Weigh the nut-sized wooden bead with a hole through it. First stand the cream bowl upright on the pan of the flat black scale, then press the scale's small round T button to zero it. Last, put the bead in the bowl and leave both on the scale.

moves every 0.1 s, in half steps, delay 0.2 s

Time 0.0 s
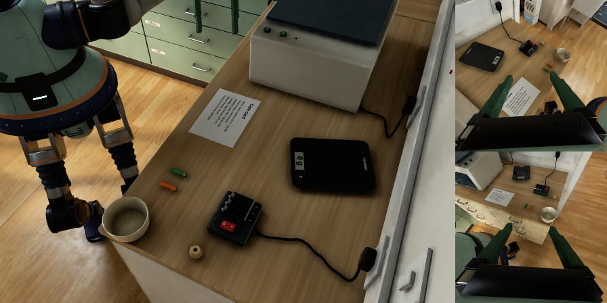C553 R382630386575566496486510402080e289637361 L494635442502566425406477476080e462643530

hold
L497504490
L491508475
L485516454502502499500
L476524433501504497500
L470532417501504497500
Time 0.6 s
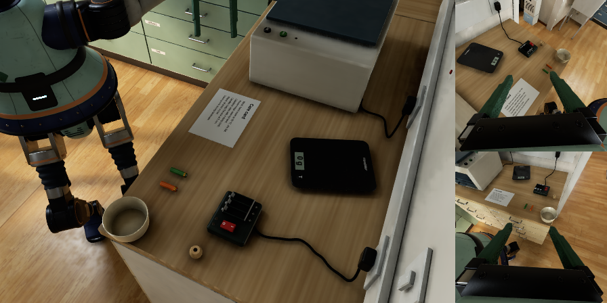C553 R382630387575566496486510402080e289637361 L492636436502567426405477477080e463642529

L467534411501504497500
L466536409501504497500
L464540410501504497495e547484457
L461542414501504497500e549490452
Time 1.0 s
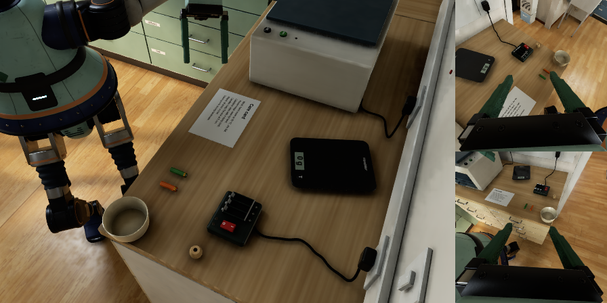C553 R382630387575566496486510402080e289636361 L485644417501568426404479480080e471638523

L461542417501504497495
L459546418501506497500
L460550419499506498495
L459552422499504498500
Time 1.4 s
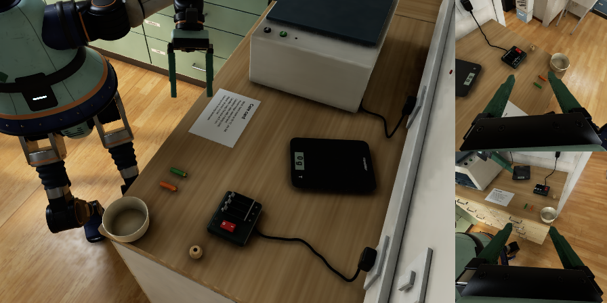C553 R382630387575566496486510402080e289637361 L476654399499569427403481483072e482635510

L455554424501504497494
L453556428501504497500
L452560430501504497493
L451562433501504497500
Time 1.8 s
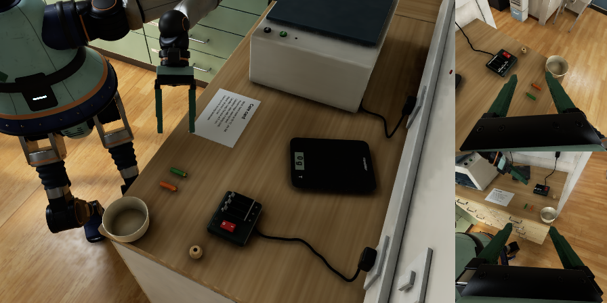C553 R382630386575566496486510402080e289636361 L466666382498569428402483487061e491636492

L451564438501504497493
L452564444501504497500
L452562448501504497500
L462552459501504497500e497524434
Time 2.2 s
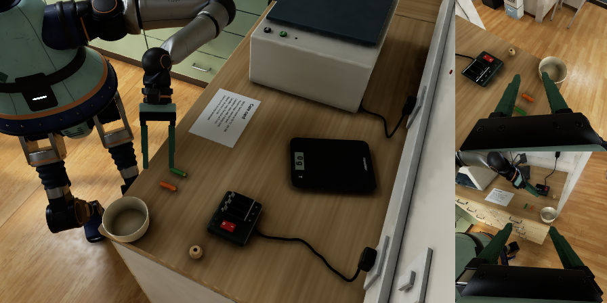C553 R382630386575566496486510402080e289636361 L455679369496570429402485490047e495642472

L474536473
L485518485
L493510495500500500497
hold
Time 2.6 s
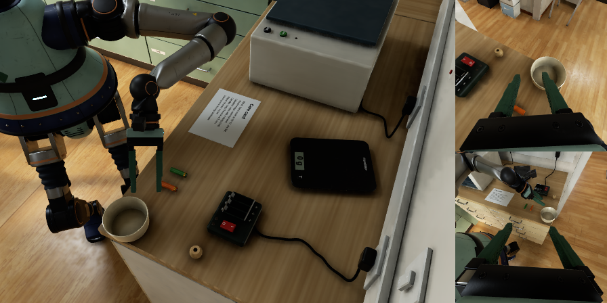C553 R382630387575566496486510402080e289637361 L449688362496571429401486492047e494646462

hold
hold
hold
L501510493
L499522485
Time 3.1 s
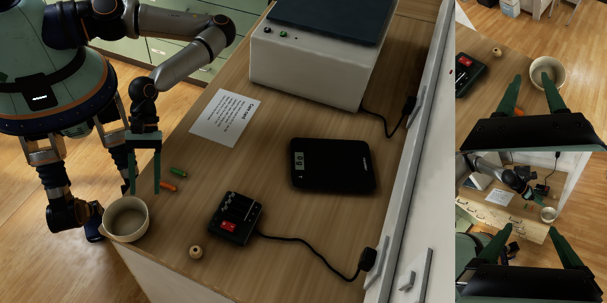C553 R382630386575566496486510402080e289637361 L448688362496571429401486492044e494647461

L497534477
L496540471
L499540473
L500534478500500500496
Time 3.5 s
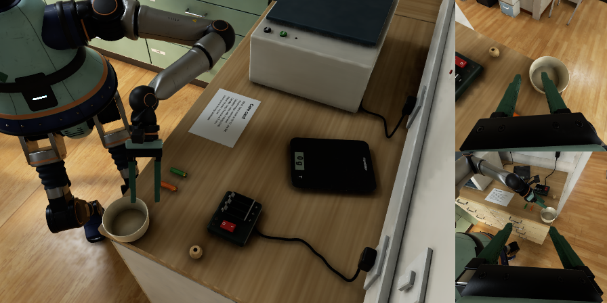C553 R382630387575566496486510402080e289637361 L448695357496571429401486492044e493650457

L500530482
L499528485
L497524486
L499520489
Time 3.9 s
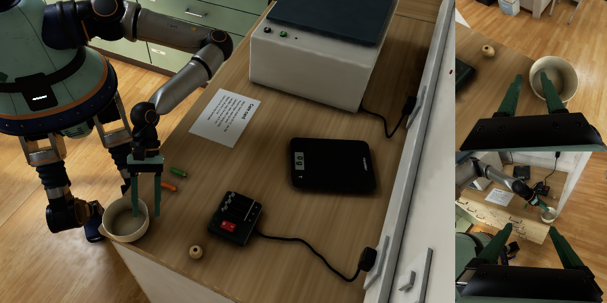C553 R382630386575566496486510402080e289637361 L448702353496571429401486492040e492654454

L499512494
L501504497
hold
L500500500500500500461
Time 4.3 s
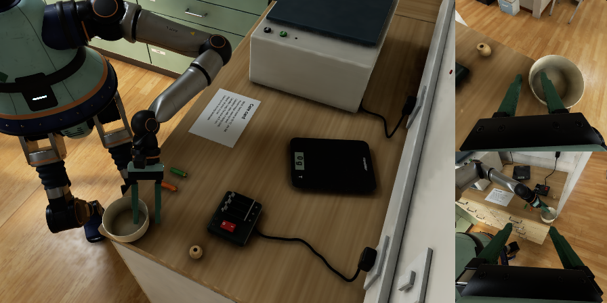C553 R382630387575566496486510402080e289637361 L448705351496571429401486492040e491655452

hold
hold
hold
hold
hold
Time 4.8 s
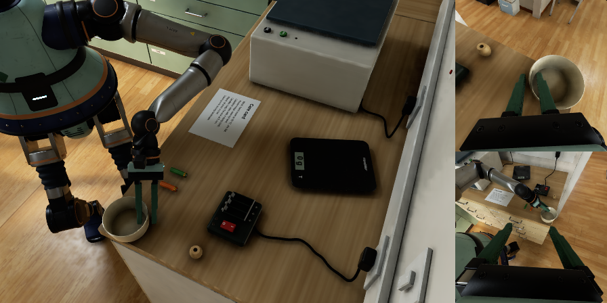C553 R382630387575566496486510402080e289637361 L448705351496571429401486492014e491655452

hold
hold
L500498500
L500486500
L503470501
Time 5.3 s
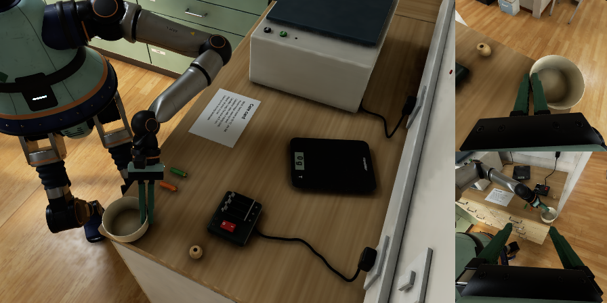C553 R382631386575566496486510402080e289637361 L448705351496571429401486492006e491655452

L508450503e507472505
L511440503
L511450503
L511466503
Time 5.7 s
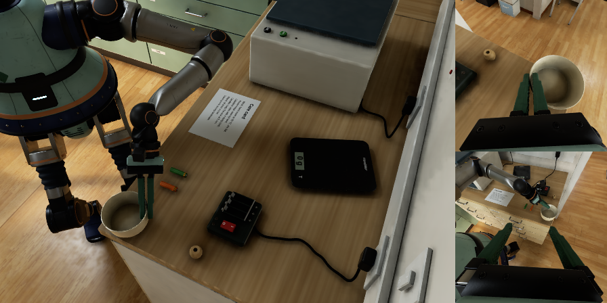C553 R382631386575566496486510402080e289637361 L449695352496571429401486492006e492650453

hold
L501494502
L500498500
hold
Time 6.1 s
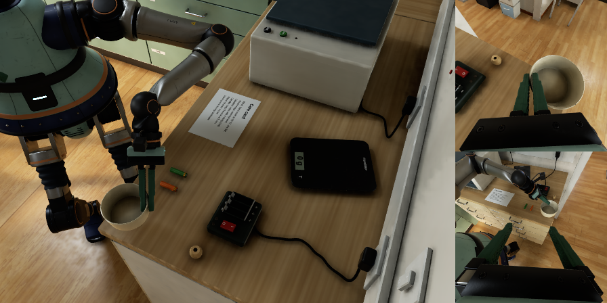C553 R382630386575566496486510402080e289637361 L451691352496571429401486492006e493649454

L503500501
L516496505501496502500
L536494513501490502500
L562490524500482500500
L581488534500476500500
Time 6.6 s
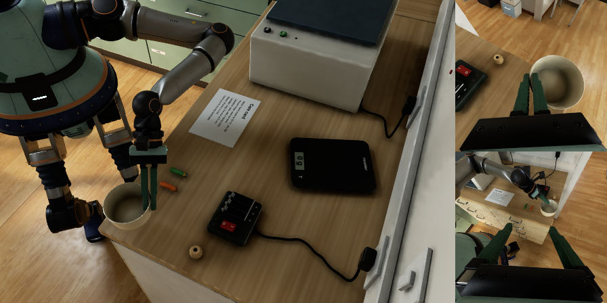C553 R382630386575566496486510402080e289637361 L455690354498571430402486488006e493648457

L595488538500474500500
L597492539500476500500
L602494539500476500500
L603496541500478500500
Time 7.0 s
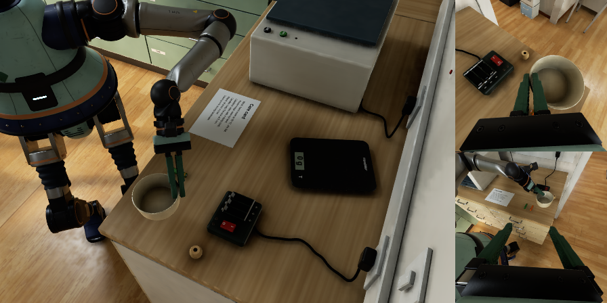C553 R382630386575566496486510402080e289637361 L474688361511571430405486471006e495644469

L600498540500478500500
L603498541500478500500
L601498542500480500500
L604498543500480500500
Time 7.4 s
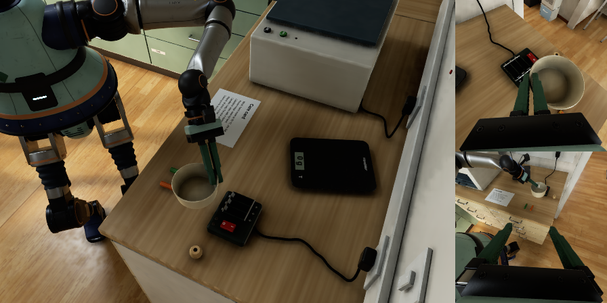C553 R382631386575566496486510402080e289637361 L496688370523571433412486455006e494641481

L603500541500478500500
L601500542500478500500
L599498543499480498500
L598498541499480498500
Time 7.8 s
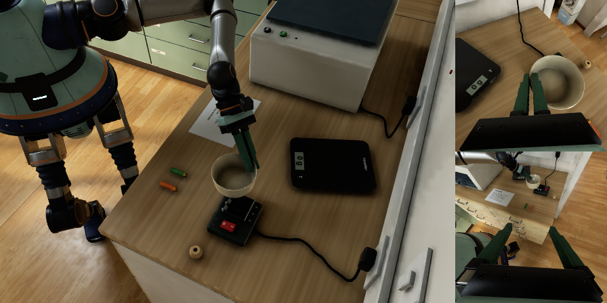C553 R382631386575566496486510402080e289637361 L519688379533571438420486442006e492638487

L601498542500480500500
L601500542500480500500
L598502541498478501500
L596504540498478501500
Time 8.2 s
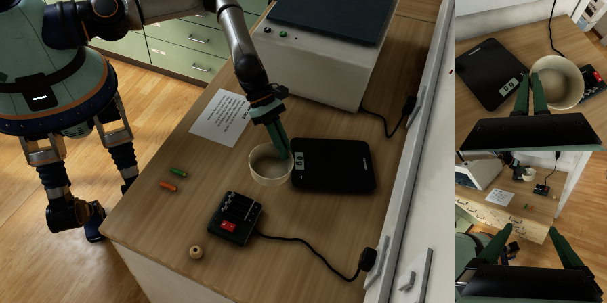C553 R382630386575566496486510402080e289637361 L541688388542571443429486431006e492637489

L584506535500482500500
L576510532500482500500
L570514531499480498500
L568518530499480498500
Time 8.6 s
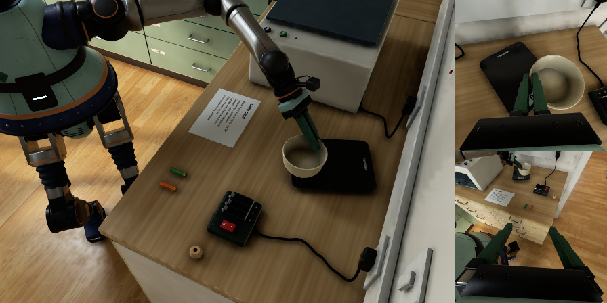C553 R382630386575566496486510402080e289637361 L560689396549571450440486421006e493638487

L568522530500482500500
L563524525500482500500
L550520521500484500500e506508472
L533514516500488500500e505502479
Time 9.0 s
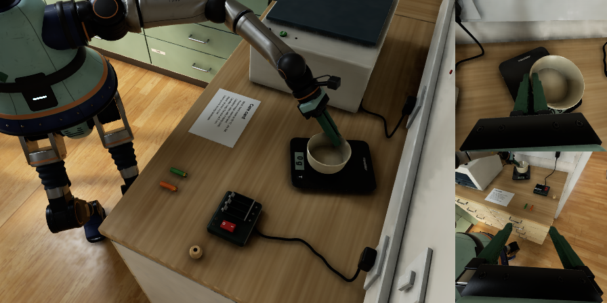C553 R382630387575566496486510402080e289637361 L575694402556571457452486413006e494642481

L518506509
hold
hold
hold
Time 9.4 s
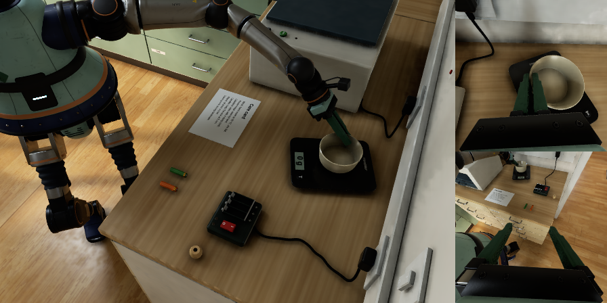C553 R382631386575566496486510402080e289637361 L580696404559571461457486411006e494642478

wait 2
L500504500
L500508500
L500510500
L498510501
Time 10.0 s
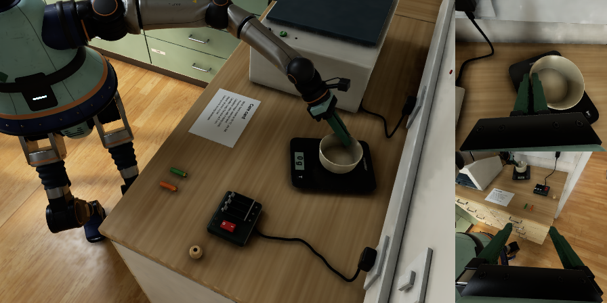C553 R382630386575566496486510402080e289637361 L580697404559571461457486411006e494642478

L498510501
L500508500
L500508500
L500508500
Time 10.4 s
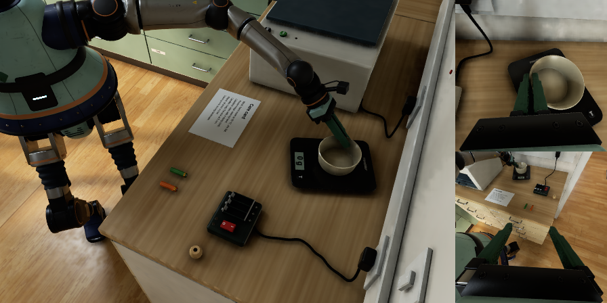C553 R382630387575566496486510402080e289637361 L580700404559571461457486411006e494643477

L500508500
L500510500
L500500500500500500500
hold
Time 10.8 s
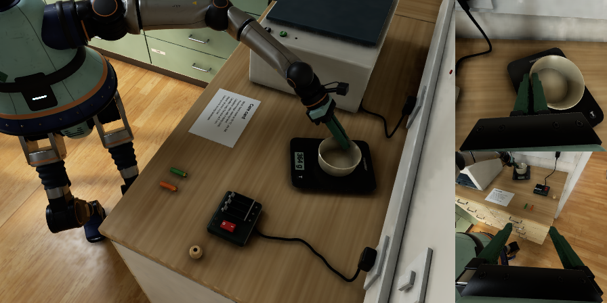C553 R382630387575566496486510402080e289636361 L580700404558571460457485411006e494643477

hold
hold
hold
hold
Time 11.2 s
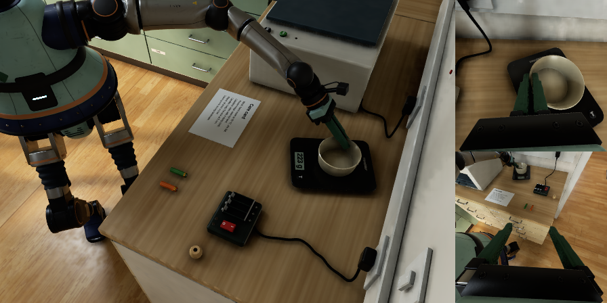C553 R382631386575566496486510402080e289637361 L580700404558571460457485411006e494643477

L500500500502500499524
hold
hold
hold
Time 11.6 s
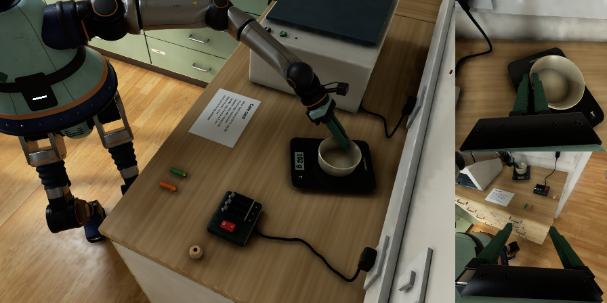C553 R382630386575566496486510402080e289637361 L580700404559571460457486411017e494643477

hold
hold
hold
hold
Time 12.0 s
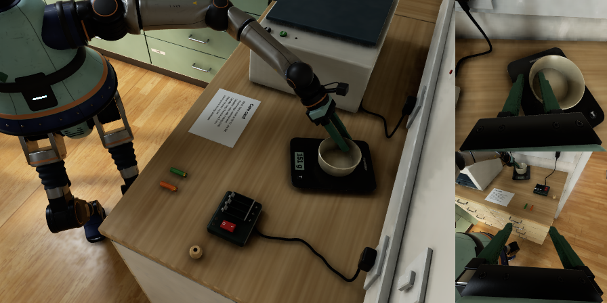C553 R382630387575566496486510402080e289637361 L580700404559571460457486411030e494643477

L496484502
L490466503
L476448497502502499500
L458444484504504498500
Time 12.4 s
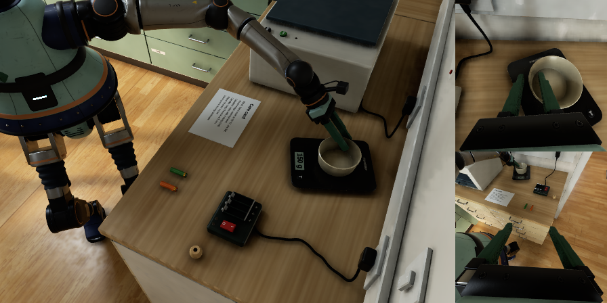C553 R382631386575566496486510402080e289637361 L579697405559571461457486411030e494642479

L438464465506508495500
L425486447508512494500
L416498436508514494500
L416502436508512494500
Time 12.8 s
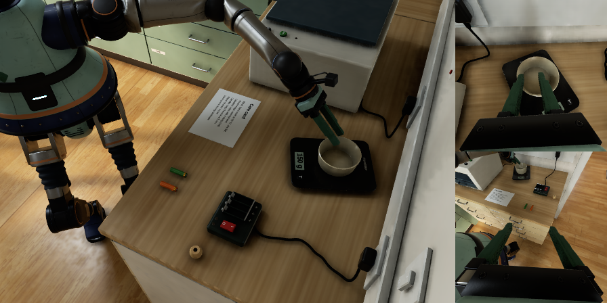C553 R382630387575566496486510402080e289637361 L566689398559570460451491413030e494640482

L422508442508512494500
L435514450507510496500
L456534464504508498500
L475550479502504499500
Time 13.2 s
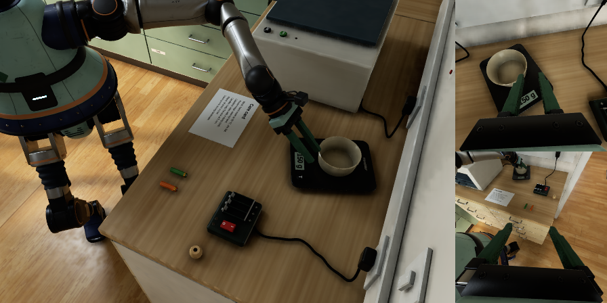C553 R382630387575566496486510402080e289637361 L550690385558570459444499417030e494642478

L490550494
L496538497
L500520500
L500506500
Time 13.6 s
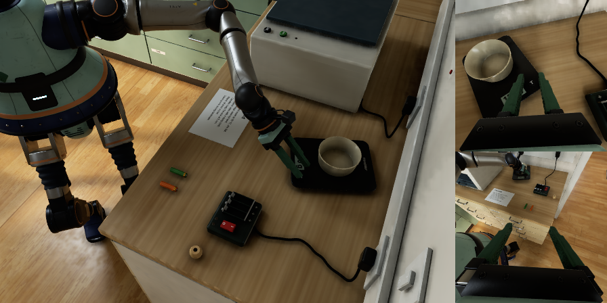C553 R382630387575566496486510402080e289637361 L546700382558570459442500418030e494644476

hold
hold
L501500502502500499470
L503504501
L501508497
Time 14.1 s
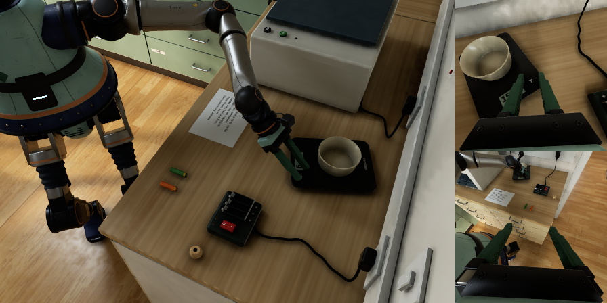C553 R382630386575566496486510402080e289637361 L546701382558570459442500418030e494644475

L500512500
L500510500
L502510499
L502510499
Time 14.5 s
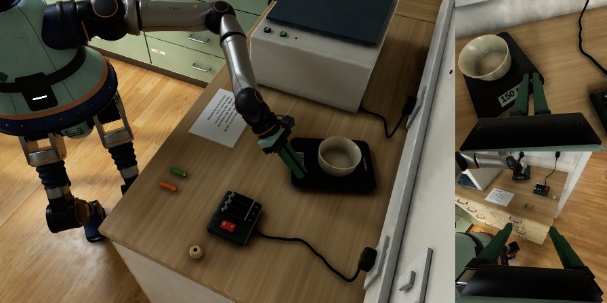C553 R382631386575566496486510402080e289637361 L546703383558570459442500418000e494645475

L500510500
L500510500
L500510500
L498510501
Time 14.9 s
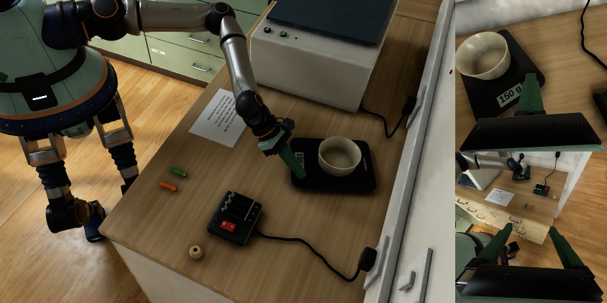C553 R382630387575566496486510402080e289637361 L546705382558570459442500418000e494645474

L500500500500500500500
hold
hold
hold
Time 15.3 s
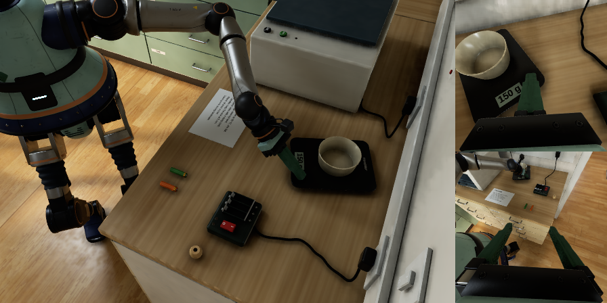C553 R382631387575566496486510402080e289637361 L547705382559570458442500418000e494645475

hold
hold
L498492501
L498480501
L500464500
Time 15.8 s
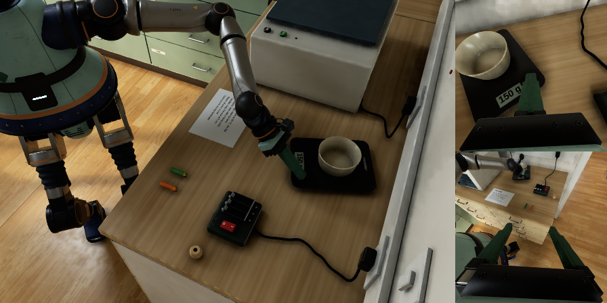C553 R382631386575566496486510402080e289637361 L546704382559570459442500418000e494645475

L500454500
L500460500
L500474500
L502488499
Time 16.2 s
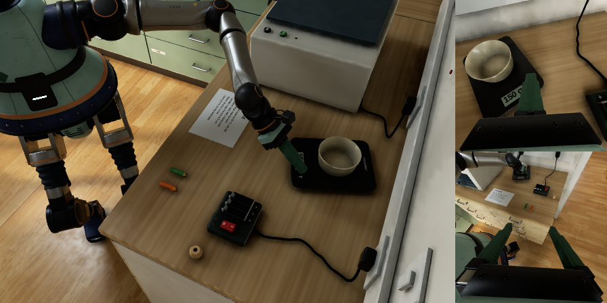C553 R382630387575566496486510402080e289637361 L546696383559570459442500418000e494643476

hold
L500500500
hold
L497498499
L488492490500504500500
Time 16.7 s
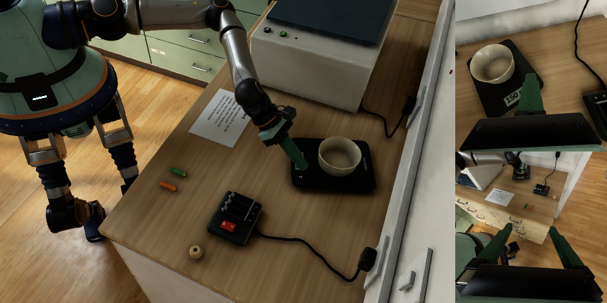C553 R382630387575566496486510402080e289637361 L546694382559570459442500418000e494643476

L475484482501508502514
L453476466501512502507
L436472455501514502510
L421474444501514502500
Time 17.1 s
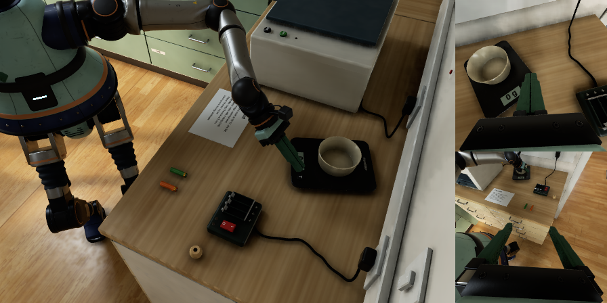C553 R382630387575566496486510402080e289637361 L541691378556570456438500422004e494643475

L416484443501514502513
L413492442500516500500
L415496441500516500510
L414500439501514502500e496508446
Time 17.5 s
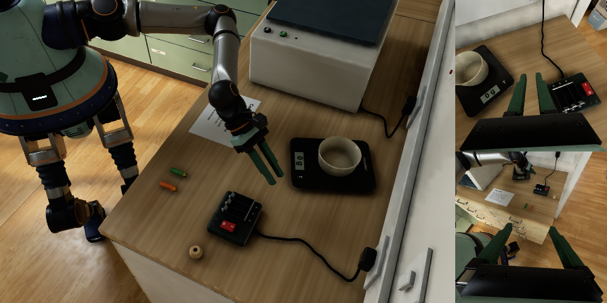C553 R382631386575566496486510402080e289637361 L522687366550571450429500429020e495645468

L412500440503514501510
L413500442503514501500
L413504442501514502507
L415510441501514502500
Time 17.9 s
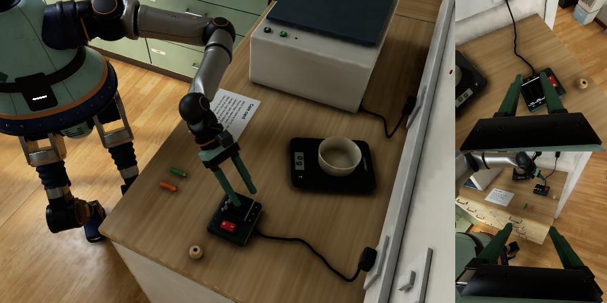C553 R382630387575566496486510402080e289637361 L503687353544572446422501437039e493648455

L415518441501516502503
L422528446501516502500
L430534453501516502500e480512454
L451530467500512500500
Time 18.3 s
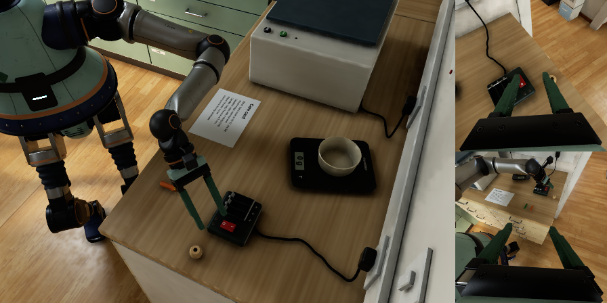C553 R382630387575566496486510402080e289636361 L485691340536573442415500447048e489652442

L469520480498508501500
L485512492
L495504498
hold
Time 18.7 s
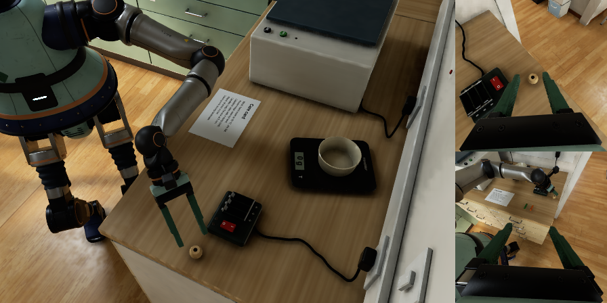C553 R382630386575566496486510402080e289637361 L477696336533573440412500452048e486653437

hold
L502510495
L504524491
L505536488
